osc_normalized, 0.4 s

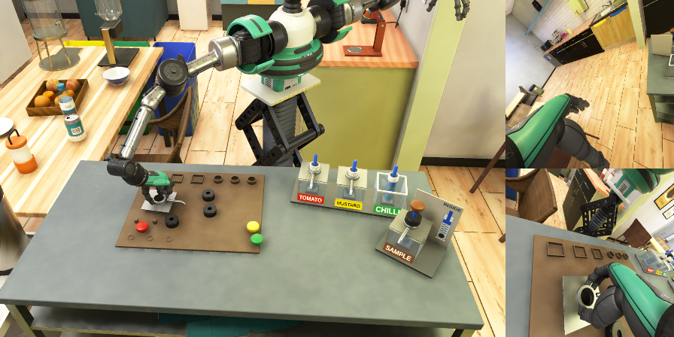R 112 -681 41, 0 0 -100, -10 99 0, 37, tips 15 20 124, 24 72 125, 6 73 125, -10 40 60, -21 40 54. L 381 398 465, 0 0 -100, -100 0 0, 96, tips 15 12 123, 21 -106 124, 4 -106 125, -13 -107 122, -28 -104 102. Base. Camera 1083 -1080 985, -59 49 -64, 65 76 -1

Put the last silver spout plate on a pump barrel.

[0.356, 0.255, 0.323, 0.003, 0.000, -0.242, 0.53, 0.000, 0.000, 0.000, 0.000, 0.000, 0.000, -0.001, -0.006, 0.003, -0.002, 0.008, -0.015, -0.005, 0.010, -0.020, 0.000, 0.000, 0.000, 0.000, 0.000, 0.000, -1.00, 0.000, 0.000, 0.000, 0.000, 0.000, 0.000, 0.000, 0.000, 0.000, 0.000, 0.000, 0.000, 0.000, 0.000, 0.000, 0.000, 0.000, 0.000]
